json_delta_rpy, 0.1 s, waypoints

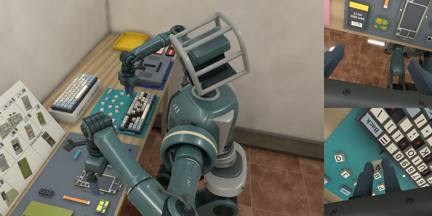R 412 -264 55, 0 -1 -100, -87 49 0, 18. L 289 344 205, 0 0 -100, 0 -100 0, 110. Base. Camera 35 795 887, 14 -76 -64, -97 -22 4

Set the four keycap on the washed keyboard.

{"right": {"position": {"x": -11.2, "y": 39.7, "z": -0.8}, "rotation": {"roll": 0.3, "pitch": 0.0, "yaw": 36.8}, "grip": 0.12}, "left": {"position": {"x": 0.0, "y": -0.1, "z": 0.0}}, "base": {"forward": -0.3, "left": 0.2, "turn_left": 0.0}}
